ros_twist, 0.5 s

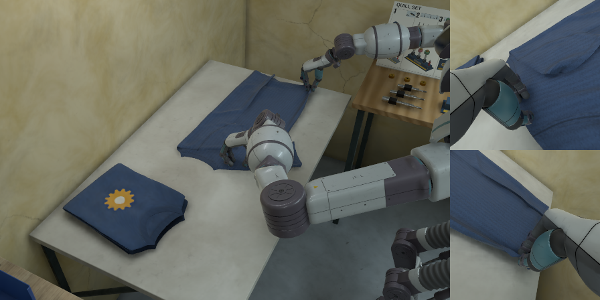R 690 -514 830, 1 0 -100, 100 2 1, 0, tips 21 45 155, 30 64 155, 6 63 154. L 777 75 822, 0 0 -100, -100 -9 0, 29, tips 21 -33 153, 29 -82 155, 6 -82 155. Base. Camera 253 1228 1989, 34 -67 -66, -90 -44 -1

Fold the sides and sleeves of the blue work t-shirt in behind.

right_twist: {linear: {x: -0.001, y: -0.012, z: 0.000}, angular: {x: 0.00, y: 0.00, z: -0.02}}
right_gripper: {position: 0.000}
right_thumb: {thumb_x: 0.000, thumb_y: 0.000, thumb_z: 0.000}
right_index: {index_x: 0.000, index_y: 0.000, index_z: 0.000}
right_middle: {middle_x: 0.000, middle_y: 0.000, middle_z: 0.000}
left_twist: {linear: {x: 0.000, y: 0.000, z: 0.000}, angular: {x: 0.00, y: 0.00, z: 0.00}}
left_gripper: {position: 0.030}
left_thumb: {thumb_x: 0.000, thumb_y: 0.000, thumb_z: 0.000}
left_index: {index_x: 0.000, index_y: -0.002, index_z: 0.000}
left_middle: {middle_x: 0.000, middle_y: -0.002, middle_z: 0.000}
cmd_vel: {linear: {x: 0.000, y: 0.000}, angular: {z: 0.000}}
